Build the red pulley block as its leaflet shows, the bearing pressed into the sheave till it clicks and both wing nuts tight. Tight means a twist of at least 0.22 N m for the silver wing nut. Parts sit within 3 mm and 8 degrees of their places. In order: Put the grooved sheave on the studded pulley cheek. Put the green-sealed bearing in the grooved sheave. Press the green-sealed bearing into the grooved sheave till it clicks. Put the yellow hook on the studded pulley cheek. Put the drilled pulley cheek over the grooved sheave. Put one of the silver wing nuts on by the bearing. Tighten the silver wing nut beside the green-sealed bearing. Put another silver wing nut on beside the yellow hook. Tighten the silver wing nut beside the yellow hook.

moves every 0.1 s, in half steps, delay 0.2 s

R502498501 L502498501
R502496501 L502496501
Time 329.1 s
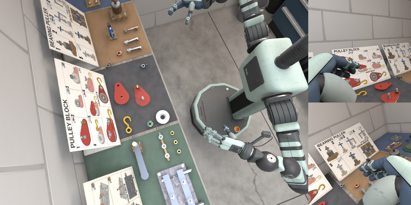C572 R530661403440541431427507568081t513490603i518589604m503590605r489590602e612660467 L564674278461552576589541517081t513510603i518411604m503411605r489410602e657701226

R502486501e500486500 L502486501e500486500
R503472500e500472500 L503472500e500472500
R504460501e500462500 L503460500e500462500
R503452502e498458499 L503452500e497456500
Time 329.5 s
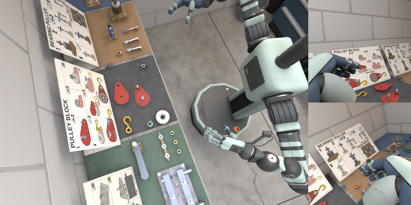C572 R530659403440541431427507568081t513490603i518589604m503590605r489590602e612659467 L564672278461552576589541517081t513510603i518411604m503411605r489410602e657700225

R502448501e498454499 L502448501e496450499
R502452501e500454497 L502450501e498452499
R502460501e500460500 L502458501e500460500
R503462500e500462500 L503460502e500462500
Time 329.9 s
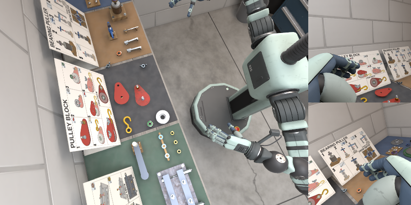C572 R530648403440541431427507568081t513490603i518589604m503590605r489590602e612650466 L564661278461552576589541517081t513510603i518411604m503411605r489410602e656690225

R503462500e500462500 L503462502e500464500
R502460501e500462500 L502462501e500462500
R502460501e500462500 L503460500e500462500
R503464502e499464502 L503462500e500464500
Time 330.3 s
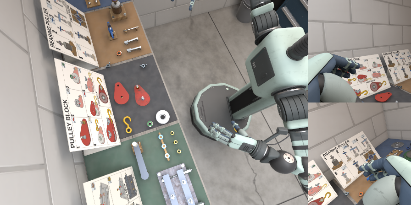C572 R530640403440541431427507568081t513490603i518589604m503590605r489590602e612641466 L564653278461552576589541517081t513510603i518411604m503411605r489410602e656681225

R503460502e499460502 L502458501e500460500
R502456501e500456500 L502456501e500456500
R503456500e498456499 L503458502e500456500
R503460500e499460502 L503462500e503460500
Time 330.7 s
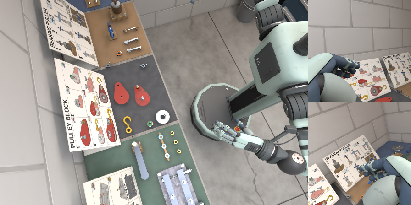C572 R530631403440541431427507568081t513490603i518589604m503590605r489590602e612633467 L564644278461552576589541517081t513510603i518411604m503411605r489410602e656673225

R502468501e500464503 L503468500e504464501
R502482501e500478503 L502482501e504478501
hold
L502498501
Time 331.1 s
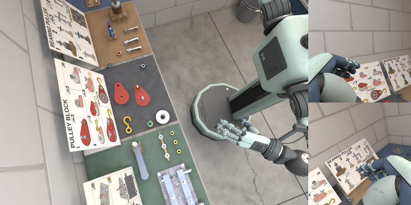C572 R530624403440541431427507568081t513490603i518589604m503590605r489590602e612624467 L564637278461552576589541517081t513510603i518411604m503411605r489410602e657664225

hold
hold
hold
B503501502
B511503509
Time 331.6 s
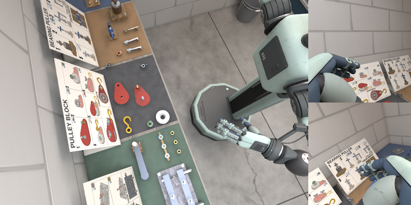C572 R530624403440541431427507568081t513490603i518589604m503590605r489590602e612623467 L564637278461552576589541517081t513510603i518411604m503411605r489410602e657663225

R500500500 B524506520
B536509530
B545512537
B550513541
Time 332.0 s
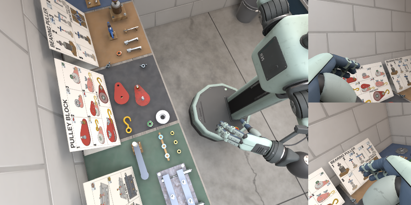C572 R526623398442541430425506566081t513490603i518589604m503590605r489590602e604623464 L563636274459552575589542520081t513510603i518411604m503411605r489410602e656663224

B551513541
B547513538
B539511533
B529508525
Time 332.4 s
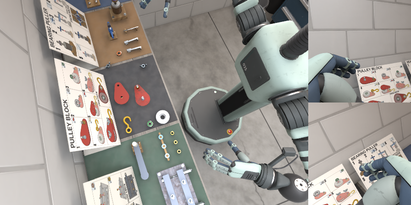C572 R498624373451541423418507556081t513490603i518589604m503590605r489590602e571623448 L551637254451552570586541530081t513510603i518411604m503411605r489410602e651663216

B516504514
hold
hold
hold
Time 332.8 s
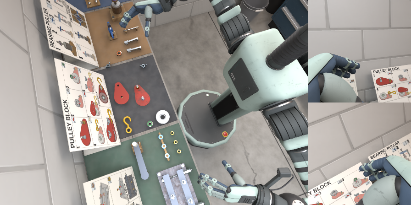C572 R485624355457542420414507550081t513490603i518589604m503590605r489590602e551623436 L546637241445552566583541537081t513510603i518411604m503411605r489410602e649664211

hold
hold
hold
hold
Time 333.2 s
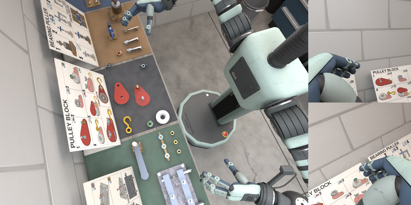C572 R486623356457541420414507550081t513490603i518589604m503590605r489590602e551623436 L548636242445552566583541537081t513510603i518411604m503411605r489410602e649663211

hold
R505498504 L505498504
Ri499500500m500496500r500499500
Ri498500500m500476497r500485501
